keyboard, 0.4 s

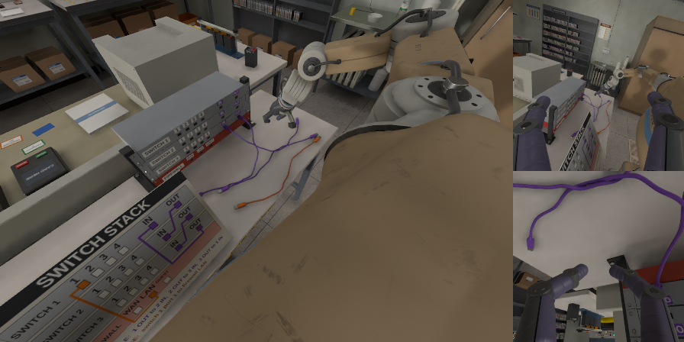R 71 493 587, -19 87 45, -93 -1 -37, 28, tips 0 -22 146, 0 22 146. L -347 88 -15, 48 7 88, 85 -30 -44, 126, tips 0 75 146, 0 -74 147. Base. Head -50 56. Camera 1413, 0 83 56, 100 0 0

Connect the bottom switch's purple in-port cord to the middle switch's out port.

R> d83 f26 w53 e15 x1
